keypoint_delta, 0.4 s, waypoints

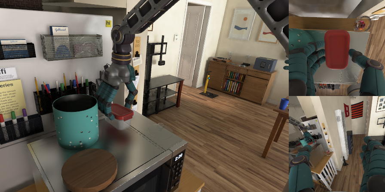R 863 165 1021, -90 7 42, 43 19 88, 202, tips 0 -119 232, 37 116 235, 0 116 235, -37 116 235. L -103 415 805, -6 100 5, 72 1 69, 91, tips 0 61 232, 37 -58 235, 0 -58 235, -37 -58 235. Camera 825, 3 39 92, 100 -7 0

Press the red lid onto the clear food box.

R500500500500500500499500500 L500508500491501490512501510t500469494i500517498m500517498r500517498
